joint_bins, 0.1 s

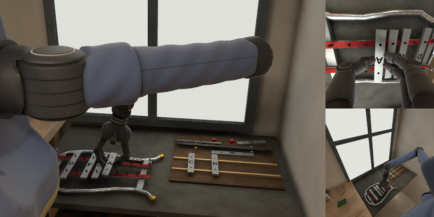R joints 87 52 -109 124 -60 -9 67, 582 -190 60, 0 23 -97, -3 97 23, 19, tips 0 -22 176, 15 19 178, -15 19 178. Torso joints 766. Base. Camera -580 -538 827, 90 11 -41, 13 -99 2

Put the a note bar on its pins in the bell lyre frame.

127 128 128 128 128 128 128 7 128 128 128 128 128 128 128 128 128 128 128 128 128
